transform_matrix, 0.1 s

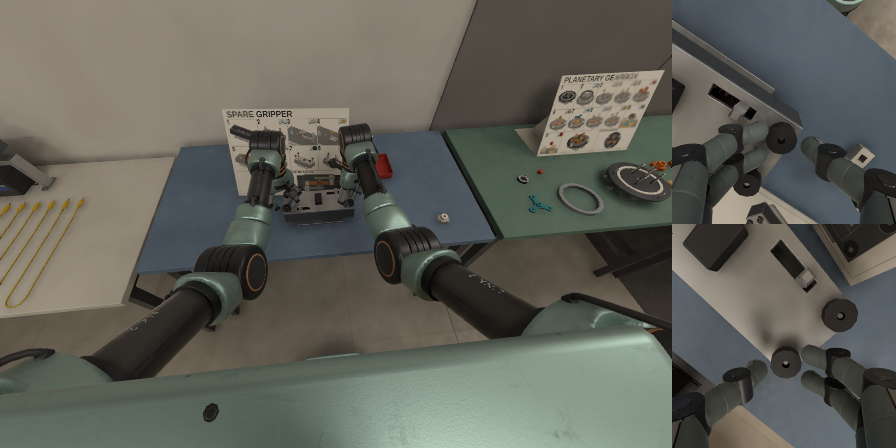R 619 -102 906, 0 0 -100, 76 -65 0, 26, tips 0 -22 145, 12 22 146, -12 21 147. L 618 108 906, 0 0 -100, -53 85 0, 26, tips 0 22 145, 12 -21 146, -12 -21 147. Base. Camera 125 -7 1530, 54 -5 -84, -10 -100 0
right matrix: 0.649 0.761 -0.002 0.619 0.761 -0.649 0.001 -0.102 -0.001 -0.002 -1.000 0.906; gripper: 0.026; thumb: 0.000 -0.022 0.145; index: 0.012 0.022 0.146; middle: -0.012 0.021 0.147
left matrix: -0.851 -0.526 0.002 0.618 -0.526 0.851 -0.001 0.108 -0.001 -0.002 -1.000 0.906; gripper: 0.026; thumb: 0.000 0.022 0.145; index: 0.012 -0.021 0.146; middle: -0.012 -0.021 0.147
base: 0.000 0.000 0.000

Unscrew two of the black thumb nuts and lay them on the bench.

right matrix: 0.936 0.351 0.006 0.619 0.351 -0.936 -0.002 -0.102 0.005 0.003 -1.000 0.906; thumb: 0.000 -0.022 0.146; index: 0.012 0.021 0.146
left matrix: -0.999 -0.047 0.000 0.619 -0.047 0.999 -0.002 0.108 0.000 -0.002 -1.000 0.905; thumb: 0.000 0.022 0.146; index: 0.012 -0.021 0.147
